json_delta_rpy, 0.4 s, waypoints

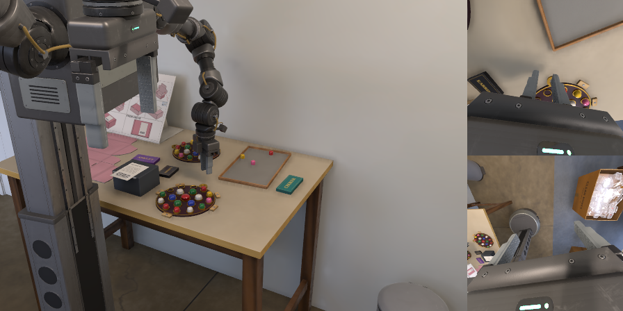R 413 -479 591, 0 0 -100, 0 -100 0, 110. L 168 430 54, 0 0 -100, 77 -64 0, 26. Base. Camera 687 -928 779, -27 87 -42, 96 30 0

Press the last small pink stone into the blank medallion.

{"right": {"position": {"x": 0.4, "y": 0.0, "z": -0.2}}, "left": {"position": {"x": 82.1, "y": 121.7, "z": -3.4}, "rotation": {"roll": 0.1, "pitch": 0.1, "yaw": -7.4}}}
